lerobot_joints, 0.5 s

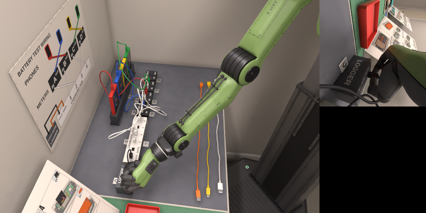R joints 31 -5 27 9 -75, 685 -132 55, 69 -52 -50, 60 80 0, 0, tips 16 37 106, 18 58 109, 6 45 63, -10 42 56. Torso joints 894. Base. Camera 775 288 824, -33 -60 -73, -88 48 0
{"j1.pos": 31.2, "j2.pos": -4.8, "j3.pos": 26.6, "j4.pos": 8.7, "j5.pos": -75.2, "grip.pos": 0, "thumb_x.pos": 16.2, "thumb_y.pos": 37.1, "thumb_z.pos": 105.5, "index_x.pos": 18.2, "index_y.pos": 58.0, "index_z.pos": 108.6, "middle_x.pos": 6.4, "middle_y.pos": 44.9, "middle_z.pos": 62.9, "ring_x.pos": -10.0, "ring_y.pos": 42.0, "ring_z.pos": 55.8, "t1.pos": 894.2, "forward.pos": 0.0, "left.pos": 0.0, "turn_left.pos": 0.0}

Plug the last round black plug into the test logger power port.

{"j1.pos": 32.3, "j2.pos": -4.6, "j3.pos": 23.3, "j4.pos": 9.3, "j5.pos": -75.2, "grip.pos": 0, "thumb_x.pos": 20.0, "thumb_y.pos": 55.8, "thumb_z.pos": 93.0, "index_x.pos": 22.6, "index_y.pos": 38.1, "index_z.pos": 94.7, "middle_x.pos": 6.4, "middle_y.pos": 44.9, "middle_z.pos": 62.9, "ring_x.pos": -10.0, "ring_y.pos": 42.1, "ring_z.pos": 55.7, "t1.pos": 893.9, "forward.pos": 0.0, "left.pos": 0.0, "turn_left.pos": 0.0}
